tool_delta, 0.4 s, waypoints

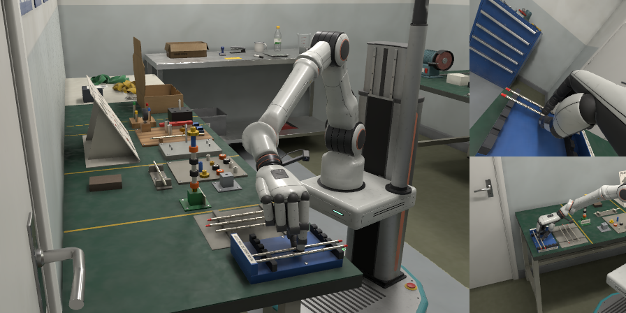R 146 551 971, 12 93 -36, 20 -37 -90, 0, tips 22 54 176, 23 78 178, 9 64 90, -14 60 80, -31 59 72. Base. Camera 600, 0 33 94, 100 0 0

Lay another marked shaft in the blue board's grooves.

R500500499500500500500t500499500i500500500m500499500r500500500l501500500 B500500500
